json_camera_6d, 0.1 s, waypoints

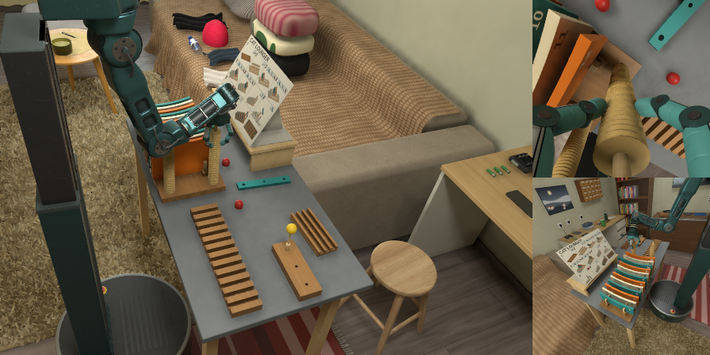R -184 -130 1669, -11 75 66, 48 62 -62, 33, tips 0 -25 151, 22 12 151, -20 12 151. Base. Camera 2014, 11 -74 -66
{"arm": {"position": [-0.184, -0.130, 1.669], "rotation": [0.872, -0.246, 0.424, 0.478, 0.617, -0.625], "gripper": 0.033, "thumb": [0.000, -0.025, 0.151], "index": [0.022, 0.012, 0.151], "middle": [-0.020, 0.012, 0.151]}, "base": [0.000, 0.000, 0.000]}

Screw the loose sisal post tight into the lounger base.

{"arm": {"position": [-0.184, -0.131, 1.669], "rotation": [0.813, -0.315, 0.490, 0.572, 0.593, -0.567], "gripper": 0.018, "thumb": [0.000, -0.002, 0.141], "index": [-0.006, -0.003, 0.134], "middle": [0.008, -0.005, 0.133]}, "base": [0.000, 0.000, 0.000]}
